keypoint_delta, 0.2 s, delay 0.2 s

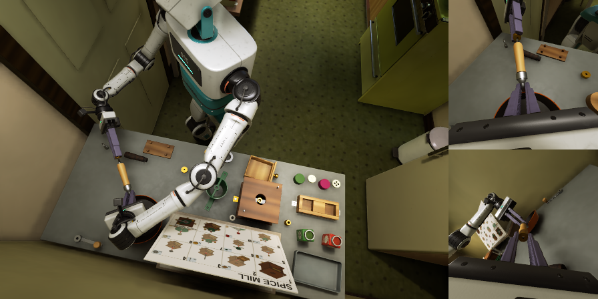R -394 911 333, 35 22 -91, -50 87 2, 25. L -333 953 176, -25 74 62, 93 0 37, 11. Base. Camera 1866, 5 93 37, 100 -5 0

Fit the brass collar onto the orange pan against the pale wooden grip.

R500500496489522500513479499 L501499500488499497509499505 B500500500
